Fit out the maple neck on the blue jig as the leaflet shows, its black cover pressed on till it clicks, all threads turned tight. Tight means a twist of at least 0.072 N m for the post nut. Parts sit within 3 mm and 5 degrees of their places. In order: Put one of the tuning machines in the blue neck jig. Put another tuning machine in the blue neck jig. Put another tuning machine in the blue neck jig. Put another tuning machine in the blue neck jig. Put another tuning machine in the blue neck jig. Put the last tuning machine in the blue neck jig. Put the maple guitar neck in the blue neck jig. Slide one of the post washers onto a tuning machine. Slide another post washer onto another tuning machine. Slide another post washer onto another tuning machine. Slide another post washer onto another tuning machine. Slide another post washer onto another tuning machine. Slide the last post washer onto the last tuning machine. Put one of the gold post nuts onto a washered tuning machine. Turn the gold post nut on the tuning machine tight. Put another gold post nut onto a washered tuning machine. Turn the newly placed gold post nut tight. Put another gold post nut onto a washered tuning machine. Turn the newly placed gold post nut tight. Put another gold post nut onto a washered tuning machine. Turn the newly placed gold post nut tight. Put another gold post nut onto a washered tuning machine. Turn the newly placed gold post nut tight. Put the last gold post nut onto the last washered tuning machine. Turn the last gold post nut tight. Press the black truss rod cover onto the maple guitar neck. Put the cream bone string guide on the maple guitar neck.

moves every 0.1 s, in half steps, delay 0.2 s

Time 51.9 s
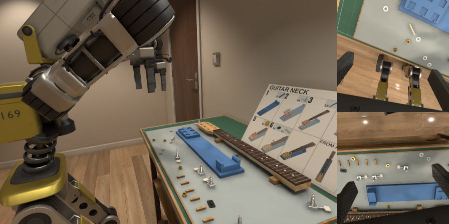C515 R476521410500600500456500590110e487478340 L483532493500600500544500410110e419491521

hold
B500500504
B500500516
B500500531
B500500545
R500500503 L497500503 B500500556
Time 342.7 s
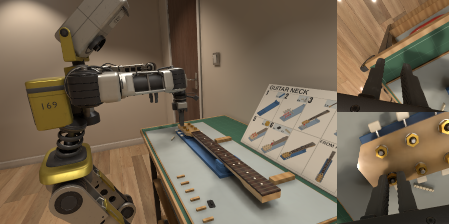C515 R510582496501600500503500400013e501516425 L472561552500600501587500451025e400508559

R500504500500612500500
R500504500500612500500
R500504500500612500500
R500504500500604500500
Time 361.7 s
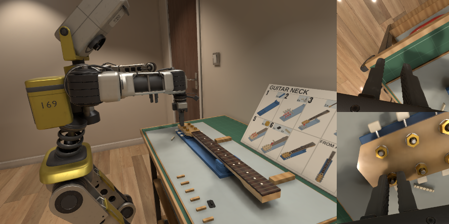C515 R510583496500600500504500400013e501517425 L472561552500600501587500451025e400507559

R500500500500610500500
R500500500499594499500
R500500500500552500500
hold
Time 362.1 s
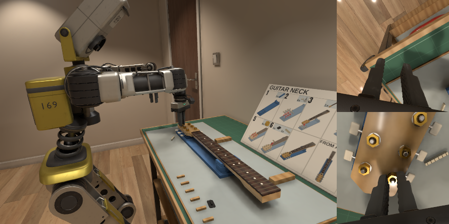C515 R510583496500600501429500430013e501516425 L472561552500600501587500451025e400508559

hold
R500500500499502501511
hold
R500500500500500500500
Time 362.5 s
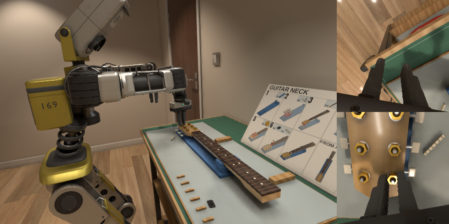C515 R510583496500600501415500447014e501516425 L472561552500600501587500451025e400508559

R500486497
R502468490
R503468465500492500500
R506478431500482500500
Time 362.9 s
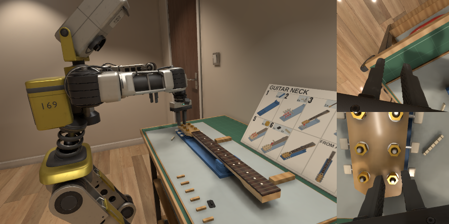C515 R510582496500600500415500448025e501515425 L472561552500600500587500451025e400508559

R510490408500468500500
R510496397500456500500
R508500391499446501500
R508500391499438501500
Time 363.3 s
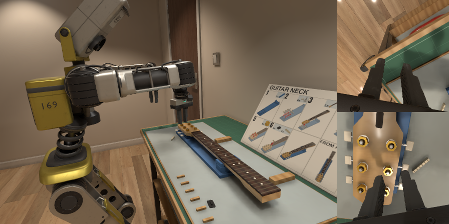C515 R511577483500600501423501437025e509510411 L472561552500600500587500451025e400508559

R508500391499432501500
R508500391499428501500
R510500391499426501500
R510500391499422501500
